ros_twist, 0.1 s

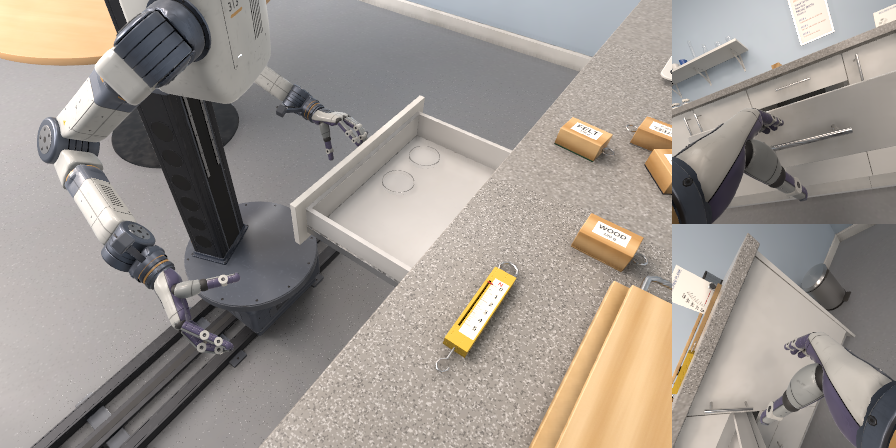R 286 -500 183, 95 30 -14, 22 -89 -39, 96, tips 15 -12 123, 21 106 124, 4 106 125, -13 107 122, -28 104 102. L 297 138 42, 56 -48 -67, -74 5 -67, 96, tips 15 12 123, 21 -106 124, 4 -106 125, -13 -107 122, -28 -104 102. Base. Camera 603 -830 880, -22 62 -75, 95 31 -2

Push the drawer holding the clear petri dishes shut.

right_twist: {linear: {x: 0.000, y: 0.000, z: 0.000}, angular: {x: 0.00, y: 0.00, z: 0.00}}
right_gripper: {position: 0.096}
right_thumb: {thumb_x: 0.000, thumb_y: 0.000, thumb_z: 0.000}
right_index: {index_x: 0.000, index_y: 0.000, index_z: 0.000}
right_middle: {middle_x: 0.000, middle_y: 0.000, middle_z: 0.000}
right_ring: {ring_x: 0.000, ring_y: 0.000, ring_z: 0.000}
right_little: {little_x: 0.000, little_y: 0.000, little_z: 0.000}
left_twist: {linear: {x: 0.105, y: -0.035, z: -0.005}, angular: {x: 0.09, y: -0.07, z: 0.00}}
left_gripper: {position: 0.096}
left_thumb: {thumb_x: 0.000, thumb_y: 0.000, thumb_z: 0.000}
left_index: {index_x: 0.000, index_y: 0.000, index_z: 0.000}
left_middle: {middle_x: 0.000, middle_y: 0.000, middle_z: 0.000}
left_ring: {ring_x: 0.000, ring_y: 0.000, ring_z: 0.000}
left_little: {little_x: 0.000, little_y: 0.000, little_z: 0.000}
cmd_vel: {linear: {x: 0.000, y: 0.000}, angular: {z: 0.00}}
